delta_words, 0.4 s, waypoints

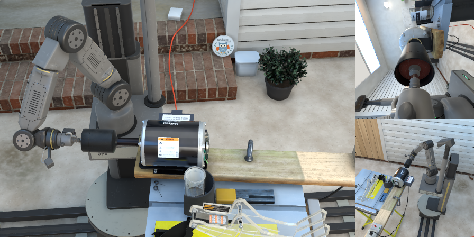R -303 1058 1016, 100 0 -7, -1 99 -13, 0. Base. Camera 2090, -2 69 72, 100 2 0

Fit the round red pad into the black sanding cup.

R left 2 open 40 B500500500
